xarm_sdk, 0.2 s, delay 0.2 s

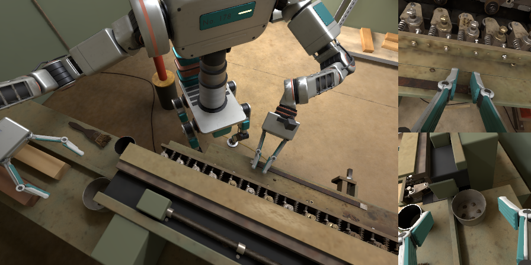R 477 -633 156, 56 52 -64, 68 -73 0, 116. L 621 -78 19, 51 -59 -63, -76 -65 0, 24. Camera 770 -329 662, -47 14 -87, 35 93 -4
right.set_servo_cartesian([477.0, -632.8, 155.9, -179.8, -50.1, 42.7])
right.set_gripper_position(684)
left.set_servo_cartesian([621.4, -77.5, 18.8, -179.9, -50.9, -49.3])
left.set_gripper_position(140)

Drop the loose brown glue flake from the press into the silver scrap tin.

right.set_servo_cartesian([477.4, -633.0, 156.0, -179.8, -50.1, 42.7])
left.set_servo_cartesian([610.0, -66.0, 14.8, -179.9, -50.3, -49.3])
